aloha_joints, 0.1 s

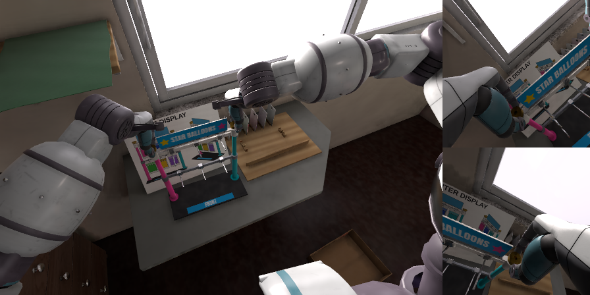R joints 131 17 -91 111 66 -90 95, 653 148 341, 0 1 -100, 100 -1 0, 9, tips 19 38 153, 23 80 154, 9 54 84. L joints 104 86 -62 123 76 -73 35, 617 430 344, -1 1 -100, -100 6 1, 11, tips 23 -35 153, 23 -78 155, 9 -54 85. Torso joints 427. Base. Camera 132 280 865, 63 -9 -77, -20 -98 -5
[1.810, 1.500, -1.074, 2.140, 1.328, -1.266, 0.606, 0.09, 0.023, -0.035, 0.153, 0.023, -0.078, 0.155, 0.009, -0.054, 0.085, 2.284, 0.297, -1.592, 1.936, 1.147, -1.576, 1.657, 0.08, 0.019, 0.038, 0.153, 0.023, 0.080, 0.154, 0.009, 0.054, 0.084, 0.427, 0.000, 0.000, 0.000]

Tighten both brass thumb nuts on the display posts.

[1.803, 1.510, -1.070, 2.140, 1.336, -1.240, 0.596, 0.08, 0.022, -0.035, 0.153, 0.023, -0.079, 0.155, 0.009, -0.054, 0.088, 2.288, 0.290, -1.593, 1.930, 1.145, -1.590, 1.649, 0.08, 0.019, 0.037, 0.153, 0.023, 0.081, 0.154, 0.009, 0.054, 0.086, 0.427, 0.000, 0.000, 0.000]
